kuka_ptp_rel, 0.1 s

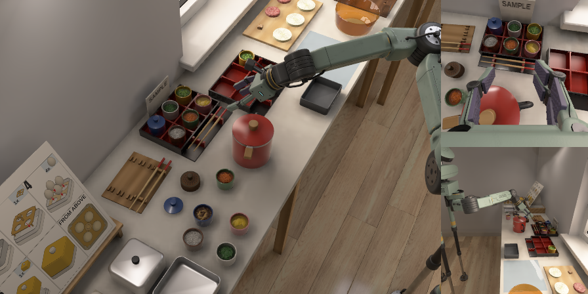R joints 62 105 -84 113 -105 59 50, 830 3 178, 66 13 -74, 19 -98 0, 68. Torso joints 602. Base. Camera 335 884 1247, 32 -52 -79, -84 -54 1

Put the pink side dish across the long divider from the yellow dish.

PTP_REL {A1 -0.77, A2 -0.20, A3 0.58, A4 1.53, A5 0.37, A6 -0.42, A7 -0.56}
